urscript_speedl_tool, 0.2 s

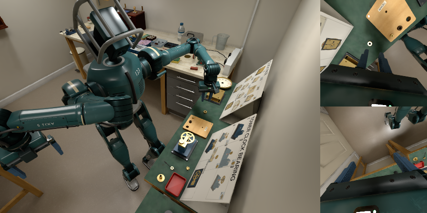R -420 519 265, 0 100 0, 72 0 69, 110. L 256 684 739, 0 100 1, -100 0 6, 30. Base. Camera 1671, -2 71 71, 100 3 0

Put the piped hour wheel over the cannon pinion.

speedl(in_tool([0.000, 0.000, 0.000, 0.00, 0.00, 0.00]), a=5) # right
rq_move(0) # right
speedl(in_tool([0.221, 0.127, -0.001, 0.03, 0.02, -0.56]), a=5) # left
rq_move(186) # left
set_base([0.000, 0.000, 0.00])
